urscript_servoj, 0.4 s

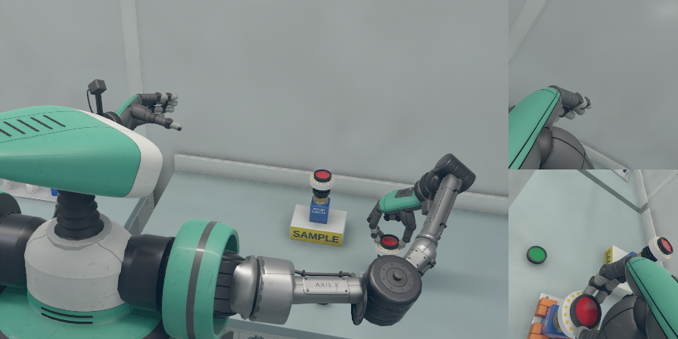R joints 56 73 -35 65 109 -98 -83, 452 -500 143, -1 -1 -100, 26 97 -1, 35, tips 14 21 124, 24 72 126, 6 71 125, -10 40 59, -22 41 53. L joints 35 -1 -19 135 14 -81 87, 484 -13 373, 37 -90 -20, -92 -38 0, 96, tips 15 12 123, 21 -106 124, 4 -106 125, -13 -107 122, -28 -104 102. Torso joints 267. Base. Camera -754 -450 1126, 81 17 -57, 21 -98 1
servoj([0.9757, 1.2679, -0.6034, 1.1424, 1.9084, -1.7142, -1.4466]) # right
rq_move(161) # right
set_thumb([0.014, 0.021, 0.124]) # right
set_index([0.024, 0.072, 0.126]) # right
set_middle([0.006, 0.071, 0.125]) # right
set_ring([-0.010, 0.040, 0.059]) # right
set_little([-0.022, 0.041, 0.053]) # right
servoj([0.6144, -0.0252, -0.3339, 2.3485, 0.2392, -1.4094, 1.5114]) # left
rq_move(0) # left
set_thumb([0.015, 0.012, 0.123]) # left
set_index([0.021, -0.106, 0.124]) # left
set_middle([0.004, -0.106, 0.125]) # left
set_ring([-0.013, -0.107, 0.122]) # left
set_little([-0.028, -0.104, 0.102]) # left
set_torso([0.267])
set_base([0.000, 0.000, 0.0000])

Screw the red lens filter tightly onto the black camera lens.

servoj([0.5936, 1.7944, -0.6511, 1.6794, 2.0641, -0.8290, -0.5527]) # right
rq_move(167) # right
set_thumb([0.016, 0.023, 0.124]) # right
set_index([0.023, 0.071, 0.126]) # right
set_middle([0.006, 0.070, 0.125]) # right
set_ring([-0.010, 0.041, 0.060]) # right
set_little([-0.021, 0.040, 0.054]) # right
servoj([0.6154, -0.0254, -0.3327, 2.3482, 0.2395, -1.4101, 1.5115]) # left
